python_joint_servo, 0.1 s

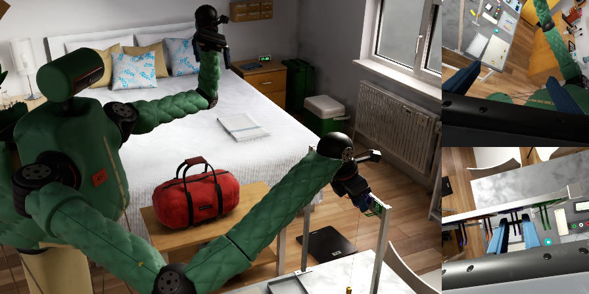R joints 80 26 -54 82 -112 93 12, 970 -80 1283, 37 26 -89, 58 -81 0, 23. L joints 60 68 3 128 -53 91 31, 444 342 1526, 33 -74 -59, -71 -60 37, 110. Torso joints 750. Camera 903 -1162 1996, -25 85 -46, 96 27 -3
right.servo_j([1.403, 0.446, -0.944, 1.427, -1.946, 1.619, 0.205])
right.gripper.move(0.023)
left.servo_j([1.053, 1.179, 0.049, 2.240, -0.924, 1.584, 0.548])
left.gripper.move(0.110)
torso.move(0.750)

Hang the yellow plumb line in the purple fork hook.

right.servo_j([1.403, 0.445, -0.945, 1.425, -1.946, 1.619, 0.205])
right.gripper.move(0.036)
